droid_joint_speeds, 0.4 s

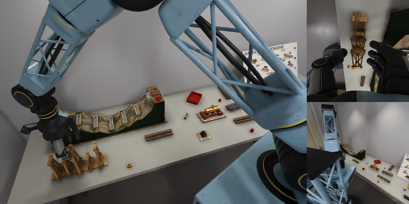R joints -38 42 2 91 -1 47 59, 624 464 163, -1 0 -100, 95 -32 -1, 62, tips 0 -44 176, 30 41 178, 0 41 178, -30 41 178. Torso joints 608. Camera 81 401 731, 64 -42 -65, -57 -82 -4

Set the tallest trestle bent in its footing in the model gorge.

[-0.01, 0.03, -0.01, 0.02, -0.01, -0.07, 0.00, 0.59, 0.000, 0.000, 0.000, 0.000, 0.000, 0.000, 0.000, 0.000, 0.000, 0.000, 0.000, 0.000, 0.000]
